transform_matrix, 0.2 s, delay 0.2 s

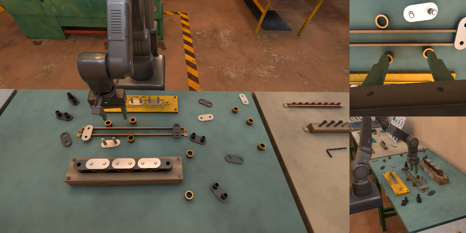R 447 -51 98, 0 0 -100, 9 -100 0, 64. Base. Camera 837 140 626, -60 5 -80, 2 100 5
matrix: 0.996 0.094 -0.002 0.447 0.094 -0.996 0.005 -0.051 -0.001 -0.005 -1.000 0.098; gripper: 0.064
base: 0.000 0.000 0.000

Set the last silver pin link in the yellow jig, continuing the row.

matrix: 0.992 0.128 0.002 0.510 0.128 -0.992 0.002 -0.075 0.002 -0.002 -1.000 0.078
